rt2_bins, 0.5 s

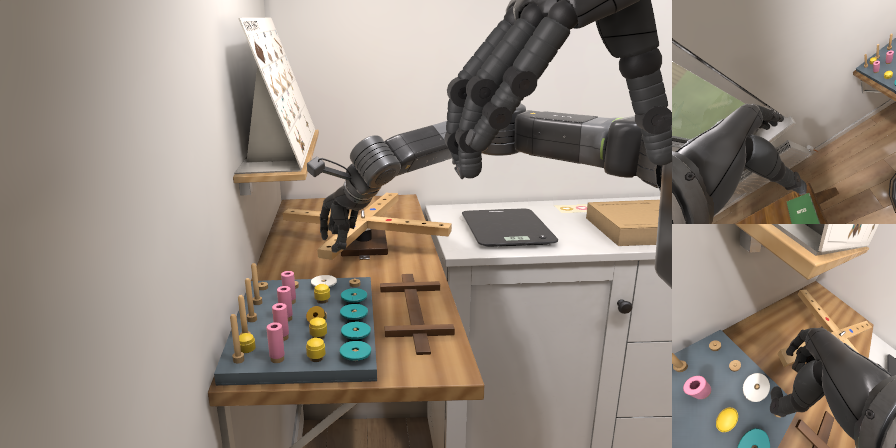R 596 -361 99, 23 10 -97, 38 -92 0, 37, tips 15 11 113, 15 83 114, 7 44 74, -10 40 67, -21 39 60. L 366 329 442, 0 0 -100, -100 0 0, 96, tips 15 12 123, 21 -106 124, 4 -106 125, -13 -107 122, -28 -104 102. Base. Camera 472 685 526, 10 -93 -34, -100 -8 -5

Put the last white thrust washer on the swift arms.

0 135 145 100 129 127 147 156 128 128 128 128 128 128 128 128 128 128 128 128 128 128 128 128 128 128 128 128 128 0 128 128 128 128 128 128 128 128 128 128 128 128 128 128 128 128 128 128
